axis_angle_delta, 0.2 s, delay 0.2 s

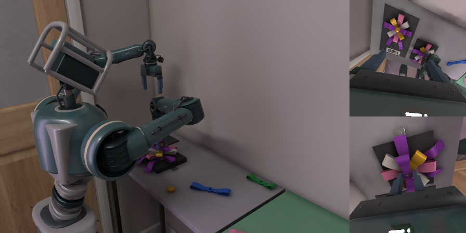R 442 39 81, 0 0 -100, -99 11 0, 26. L 522 181 316, 0 0 -100, 0 -100 0, 110. Base. Camera -333 -920 689, 63 69 -35, 73 -68 -4

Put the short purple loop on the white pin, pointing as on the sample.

right position: 0.0 0.0 -0.9; gripper: 2.2
left position: 0.0 0.0 0.0
